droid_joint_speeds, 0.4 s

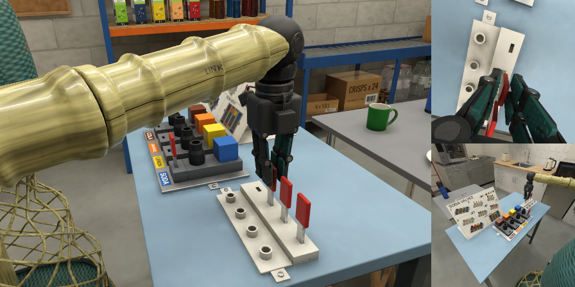R joints 93 74 92 105 -88 -94 -62, 679 -503 95, 0 0 -100, 100 4 0, 17. Torso joints 591. Base. Camera 445 -998 405, 23 88 -42, 96 -27 -4

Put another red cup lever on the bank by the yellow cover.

[0.02, 0.00, 0.00, 0.00, 0.01, -0.02, 0.00, 1.00, 0.000, 0.000, 0.000, 0.000]
